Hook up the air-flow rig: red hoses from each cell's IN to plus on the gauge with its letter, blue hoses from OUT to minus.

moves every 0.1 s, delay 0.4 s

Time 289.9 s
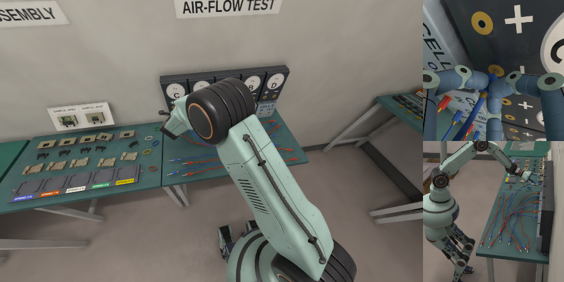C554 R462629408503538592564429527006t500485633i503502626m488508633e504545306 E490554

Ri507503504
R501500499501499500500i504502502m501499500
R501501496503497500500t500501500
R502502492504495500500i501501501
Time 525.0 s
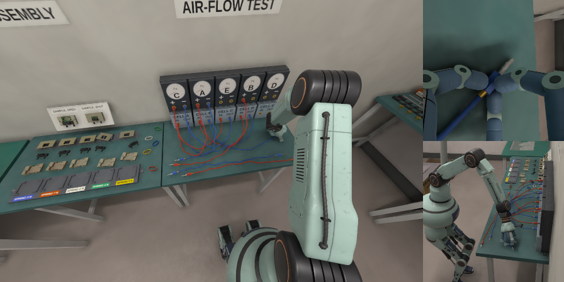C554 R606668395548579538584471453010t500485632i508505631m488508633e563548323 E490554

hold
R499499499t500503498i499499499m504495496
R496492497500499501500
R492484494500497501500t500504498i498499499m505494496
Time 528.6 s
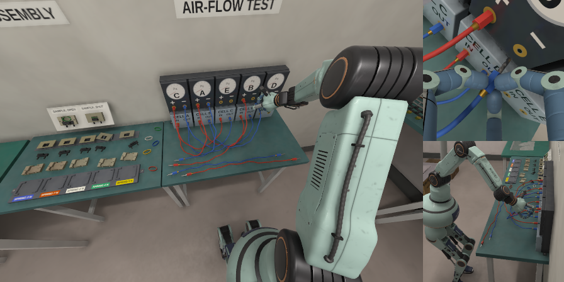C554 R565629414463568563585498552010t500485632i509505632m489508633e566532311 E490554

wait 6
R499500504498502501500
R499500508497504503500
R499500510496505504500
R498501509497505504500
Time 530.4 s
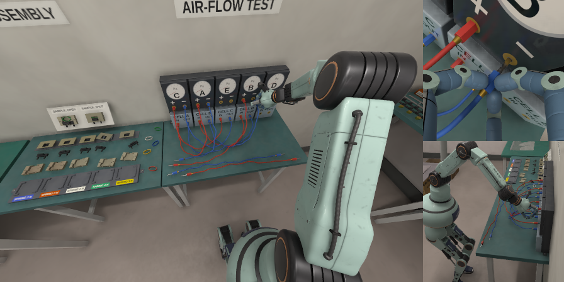C554 R564629420463569562589506546010t500485633i509505632m488507633e566535314 E490554

R500500502514501505500t500505497i496498496m506494495
R500500502515503503500t500504497i499499498m505496496
R500500502515505501500t500505497i502501501m506494495
R499499503514506500500i499500500m508494494
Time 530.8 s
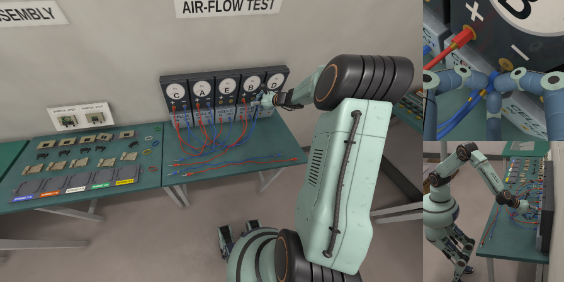C554 R564629422457557571588507547009t500485633i508505632m488507633e568537315 E490554

R499500504509504500500t500506496i498499498m509493493
Rt500507495i496498497m510492492
Rt500508495
R499499503i497498498
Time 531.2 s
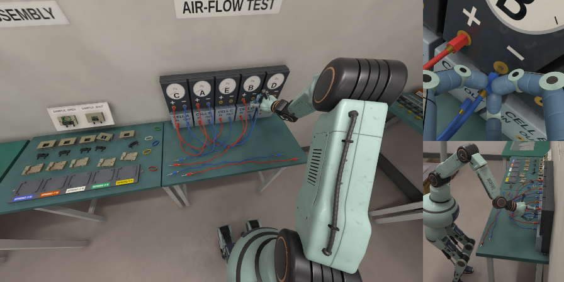C554 R564628423460538583590500543009t500485633i506503629m488508633e569539316 E490554

hold
hold
Rt500512492i493496494m515489487
R499500504t500514491i491494492m517488485
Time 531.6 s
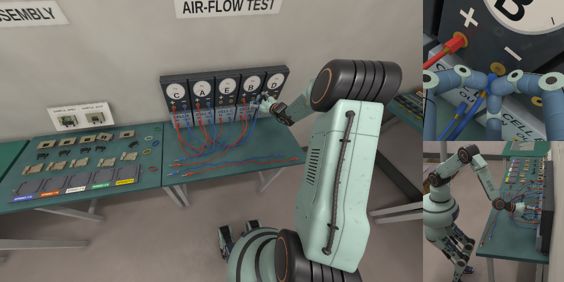C554 R564628423462534586591498541008t500484632i505503628m488508632e568540317 E490554

R499500505m518488484
R498499506
R498499506t500514490i493496495
R499499505
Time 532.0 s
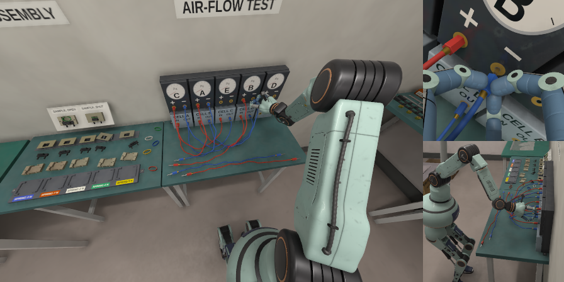C554 R564628423462534586591498541007t500485632i504503628m487507633e568540317 E490554

R499499505500500500500i494497497m519488483
hold
hold
R500501501
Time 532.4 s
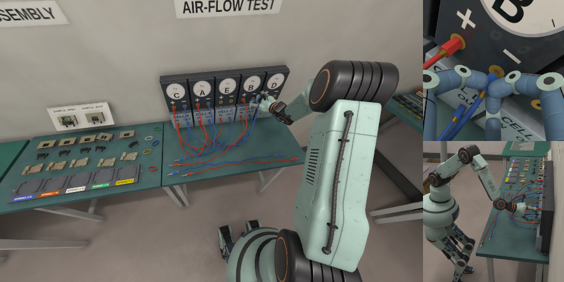C554 R564628425462534586591498541006t500485633i503501626m487507633e568541318 E490554

hold
Ri495497498m520488482
hold
R500500500
hold
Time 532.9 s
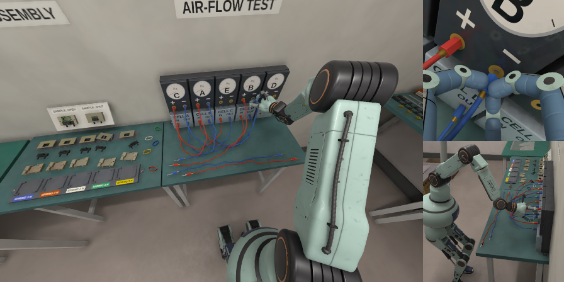C554 R564628425462534586591498541006t500485633i503501626m487507633e568541318 E490554

hold
Rt499514489i495498499m520488481
Ri496498499m519489482
R500500502t500507495i498499500m510494492
R499500504t500499500i500499500m500500501
R498500503501501499500t500497500i502501500m498501500
R498501500504503499500t500495500i504503501m496502500
R499503493505504498500t500494500i510506502m494503499
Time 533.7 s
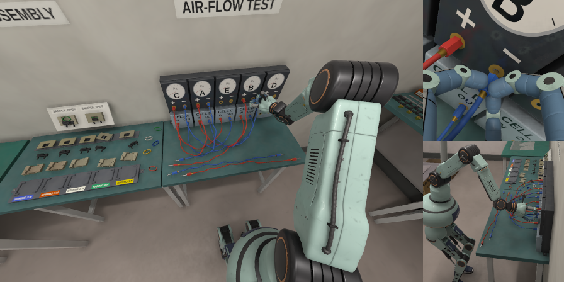C554 R564628424462534586591498541006t500485633i503502626m487507633e568541318 E490554

R501504485504505497500t500496500i510506504
R502502486503505498500t500500499i509505505m498501500
Rt500502500i506504504
Ri504502503m501500500
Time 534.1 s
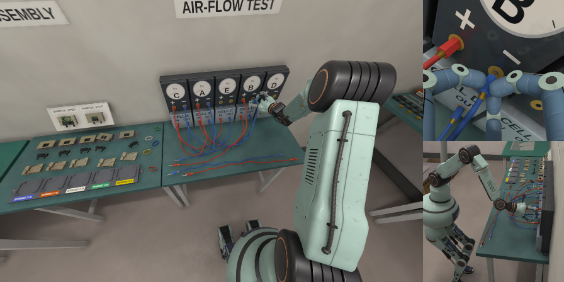C554 R564628424465531588592496539012t500481633i505503626m485509633e568541318 E490554

Rt500502501i501501502m502499500
Rt500506500i497498501m505497500
hold
R499500500t500505500i496497500m505497500
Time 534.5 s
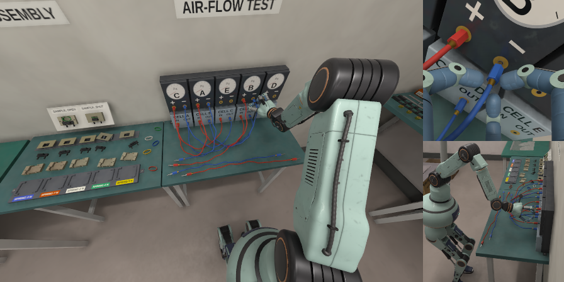C554 R564629420470529591594492533022t500480632i515509631m482510633e567539317 E490554

Rt500504500i496497500m505497500
Rt500504500i496498500m505497500
Rt500505500i495498500m505497500
Rt500505500i495498500m505497499
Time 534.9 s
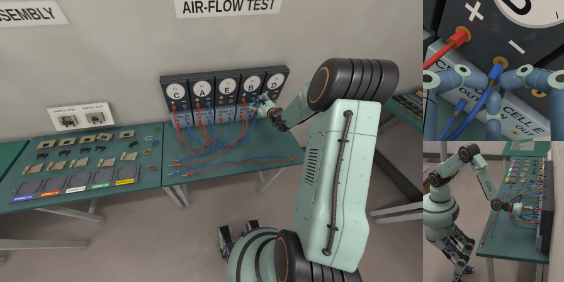C554 R564629420470529591594492533014t500485633i513508633m486508633e566539317 E490554

Rt500501500i495497500m501499499
Rt500500499i495497500
Rt500502498i499499498m503498497
Rt500506497i496497496m508495495
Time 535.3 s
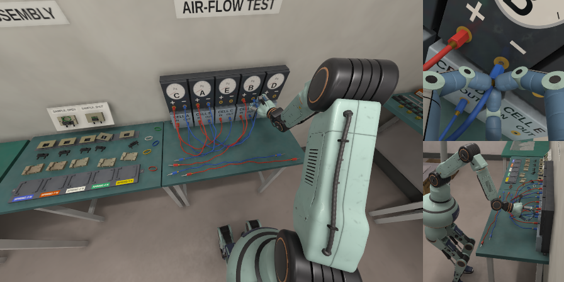C554 R564629420470529591594492533006t500489633i509505633m490506634e566539317 E490554

Rt500506497
hold
hold
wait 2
R500500503
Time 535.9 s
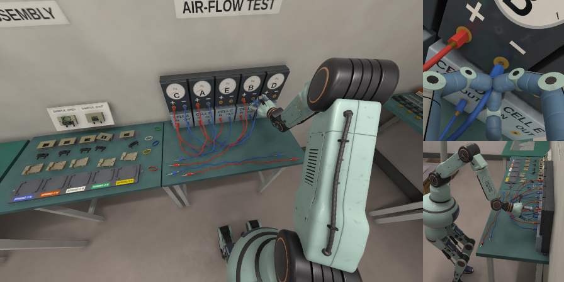C554 R564629420470529591594492533003t500490633i506504632m491506634e566539317 E490554

R499500505
R498500508
R498501512
R497501514
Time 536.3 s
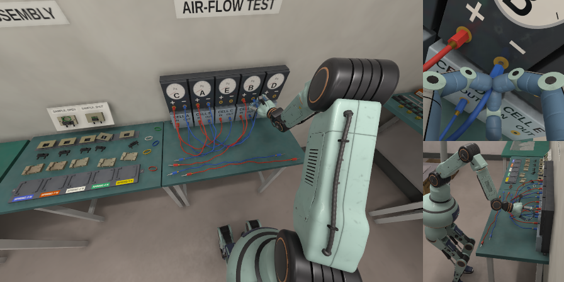C554 R564629420470529591594492533003t500490633i506503632m491506634e566539317 E490554

R497501516t500507497i495497497m508496495
R496501519t500507497i494497497m509495495
R496501517t500508496i493496496m510495494
R497501516
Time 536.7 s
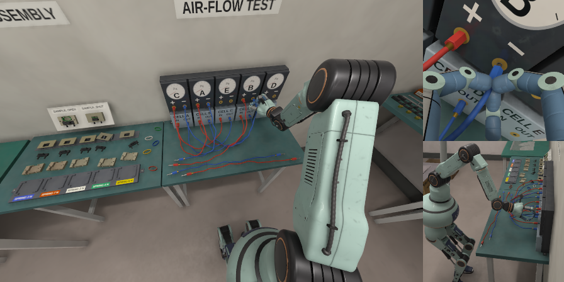C554 R564629422470529591594492533003t500489633i506503631m490505633e566540318 E490554

Rt500509496i492496495m511494493
hold
Rt500510496i491495495m513494493
Rt500511495i490495494m513493492
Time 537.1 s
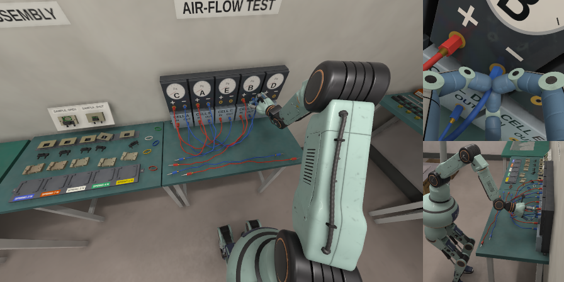C554 R563629426470529591594492533003t500489632i506503630m490505632e566541320 E490554

R497501513i489494494m514493492
R498501509t500512495i489494493m515492491
R499501506t500512494i488493492
R499501502i489494493
R500502499t500510495i491495494m513493492
R500502496t500508496i492495495m511494493
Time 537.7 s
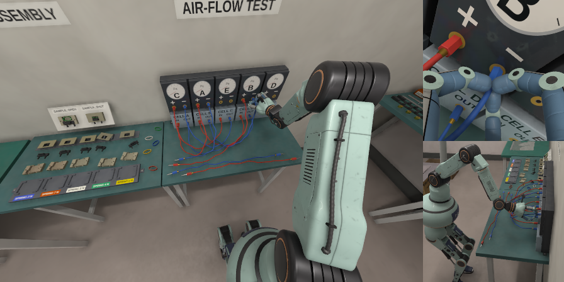C554 R563629425470529591594492533004t500489631i506503630m490505631e566541320 E490554

R501501495t500507496i493496496m510494494
Ri494497496m509495494
R501502497t500504496i497498497m507496495
Rt500497498i504502500m500500497
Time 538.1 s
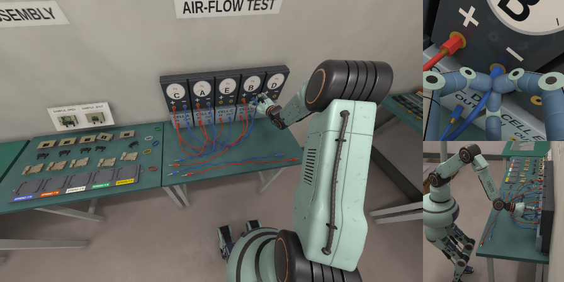C554 R564628424470529591594492533003t500490633i506504631m490505633e566540318 E490554

Rt500490500i511506501m493504499
Rt500489501i513508502m491505499
Rt500491500m491505500
Rt500496499m495503500
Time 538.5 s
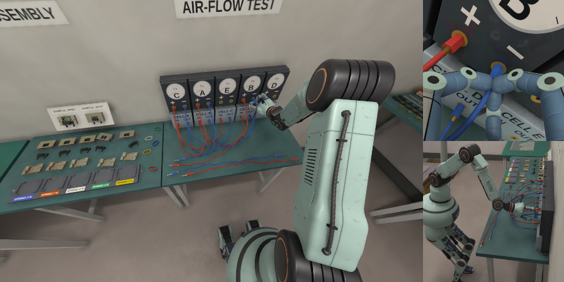C554 R564628423470529591594492533002t500490634i505503631m490505634e566540318 E490554

hold
hold
hold
hold
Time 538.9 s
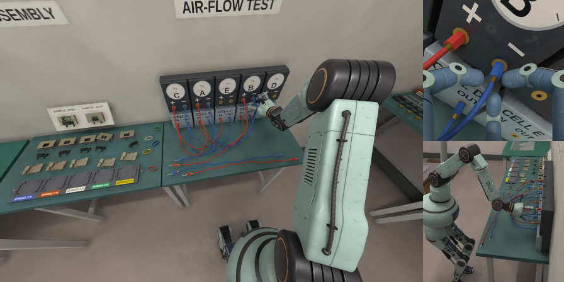C554 R564629422470529591594492533025t500479634i517510633m482510633e566540318 E490554

R500499499
R500497497
R500490495
R501483494501500499500
R502475489500501500500
R503469483497503501500
R507475478493505502500
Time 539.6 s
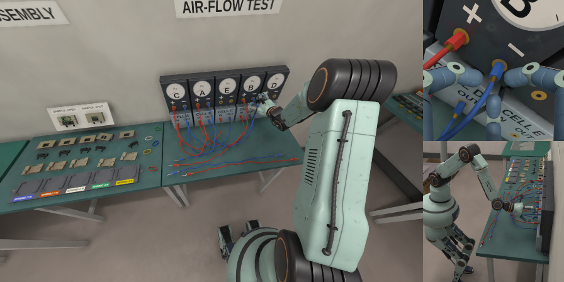C554 R564628421470529591594492533027t500478633i519511633m481511632e566539317 E490554

R513492474489507504500
R517505474486508505500
R517509476486509504500
R516509477486510504500
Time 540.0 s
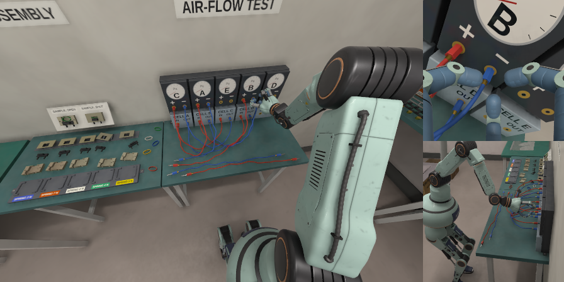C554 R565618416472530591595493532027t500478633i519511633m481511633e565531310 E490554

R515510477486511504500
R515510479487511503500
R515510479487511502500
R515510479487512502500
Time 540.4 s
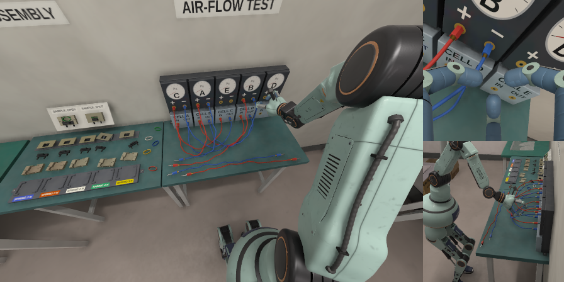C554 R571618406480545587598504521027t500478633i519511633m481511632e564523301 E490554

R514510479487513502500
R514510479488513501500
R514511480488513500500
R514511479489514499500
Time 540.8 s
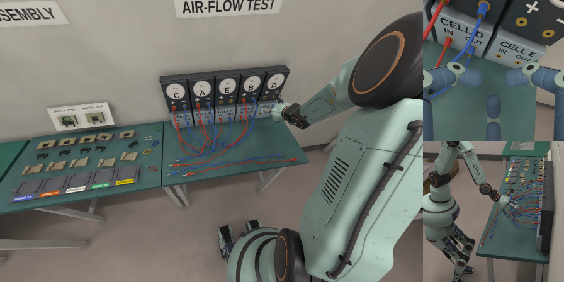C554 R578623396490560579599511503027t500478633i519511633m481511633e563519295 E490554

R514510480490515499500
R514510480491515498500
R514511479491515497500
R514511479492515496500
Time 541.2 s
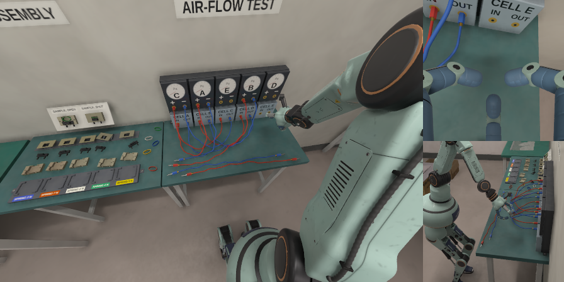C554 R585628387503574568598513483027t500478633i519511633m481511633e561517292 E490554

R515511479492516495500
R515512478493516494500
R516512478494515493500
R517513477495515493500
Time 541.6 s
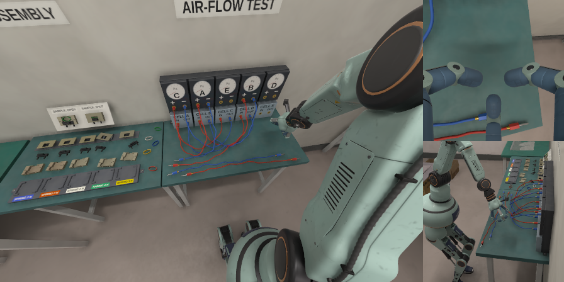C554 R591633378518582555591507460027t500478633i519511633m481511633e560516291 E490554

R518514477495515492500
R518516478495514491500
R518520478495514491500
R517524481495512492500
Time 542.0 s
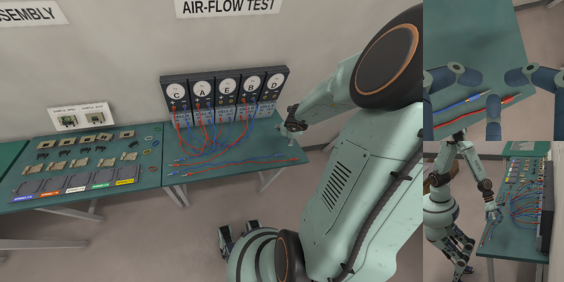C554 R599638368535585540580495440027t500478633i519511633m481511633e559517293 E490554

R513529487494509493500
R509528493495506495500
R506524498496503497500
R503515500498501499500
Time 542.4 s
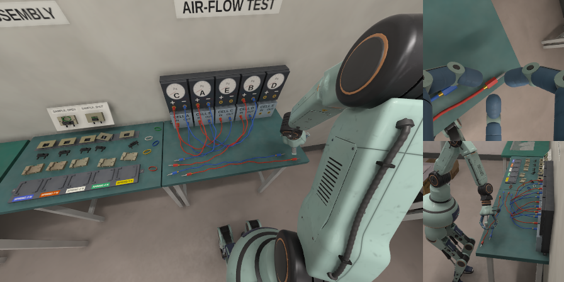C554 R607646357552582524564481425027t500478633i519511633m481511633e560521299 E490554

R501507500
hold
hold
R502504496500504500500t500501500i499499499m501499500
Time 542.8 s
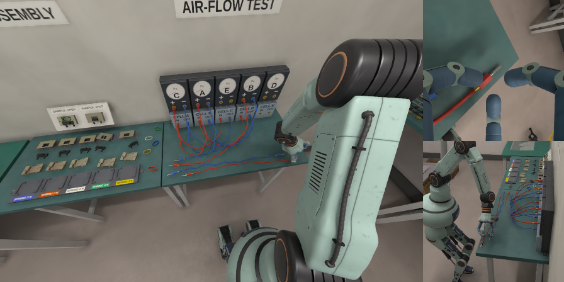C554 R612657353560579512554471421027t500478633i519511633m481511633e562530309 E490554

R504508492501508500500t500504499i496497498m504498498
R505512490501510500500t500501500i499499500m500499500
R504514491501511500500t500502499i497498499m502499499
R503515494500508500500t500500501i500500501m500500501
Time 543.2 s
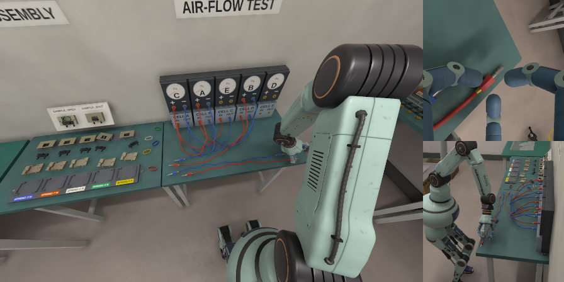C554 R612659353560579512554471421027t500478633i519511633m481511633e562531311 E490554

R502514498499504500500
R501512499
R500510500
R499506500
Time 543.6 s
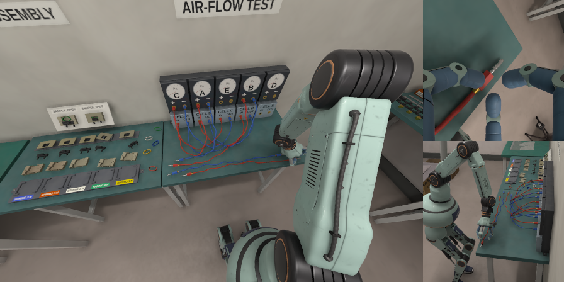C554 R614664349561579504542472414023t500480632i517509632m483510632e563535314 E490554

R500504499499500501500t500504501i495497500m504498500
R500504499t500504501
Rm504497500
Rt500505500i495497500m500499500
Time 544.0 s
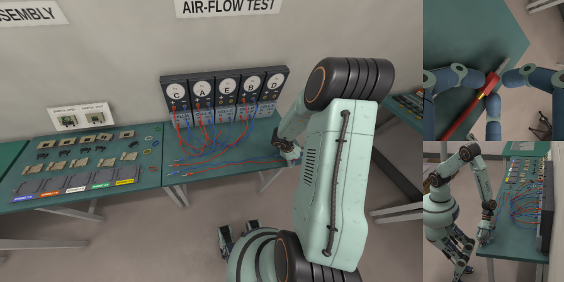C554 R615669349561579502539471413021t500482632i516509633m483510633e564539317 E490554

Rt500499500i495497500
Rt500500499i499500499m501499499
Rt500502498i496498497m505497497
Rt500504498i495498497m506497497
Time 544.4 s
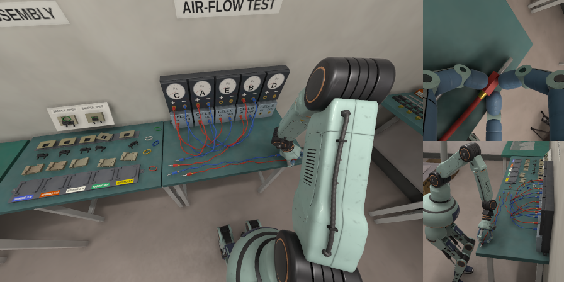C554 R614669349560580502539473412014t500485633i512507633m486509633e565539317 E490554

hold
Rm503497498
Ri498499499
hold
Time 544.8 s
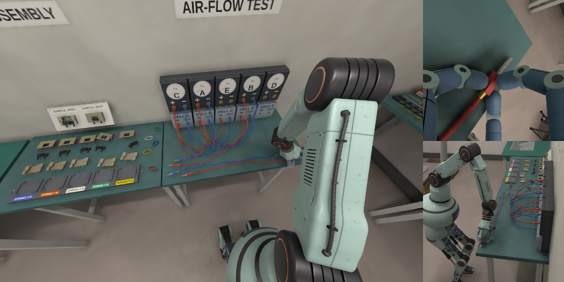C554 R614669349560580501539472412013t500485632i511506632m486508633e565539317 E490554

hold
R501500499
R501497499
R501492499i500499501m503495497
R500488500i502501502m501496498
R500491500
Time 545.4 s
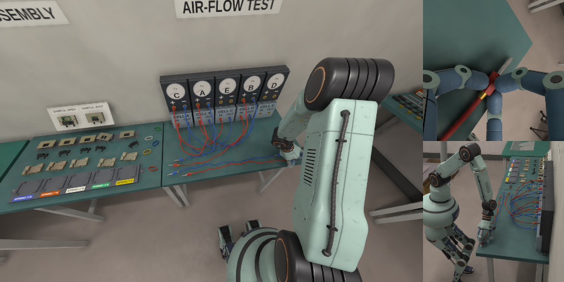C554 R614669349560580501539472412010t500485632i509505630m488508632e565539317 E490554

R500497500
Ri500500501
Rt500502498
R500498500t500503498m503496498
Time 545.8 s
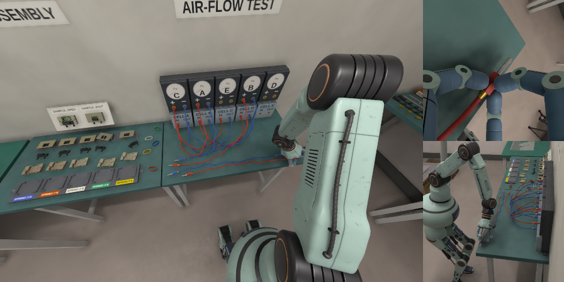C554 R615666349560580501539471413010t500485633i509505631m488508632e564537316 E490554

R500490500501499499500i498499499m504495497
R499482501502497499500t500505497i497498498m505495496
R495479506502493498500t500506496i496497497m506494495
R492480512502488498500
